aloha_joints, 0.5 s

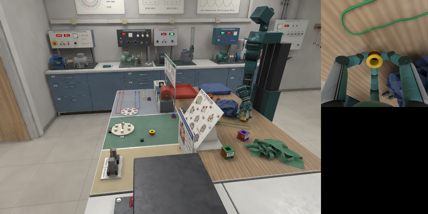R joints -48 -12 132 35 -96 130, 194 223 25, 0 0 -100, 34 -94 0, 36, tips 0 -27 153, 23 13 153, -22 13 153. Torso joints 712. Base. Camera 1030 1432 752, -12 -90 -42, -99 13 -1
[-0.845, -0.210, 2.304, 0.605, -1.684, 2.268, 0.24, 0.000, -0.027, 0.153, 0.023, 0.013, 0.153, -0.022, 0.013, 0.153, 0.712, 0.000, 0.000, 0.000]

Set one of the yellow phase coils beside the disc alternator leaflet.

[-0.841, -0.192, 2.337, 0.611, -1.727, 2.293, 0.13, 0.000, -0.012, 0.146, 0.004, 0.002, 0.143, -0.002, 0.001, 0.142, 0.712, 0.000, 0.000, 0.000]
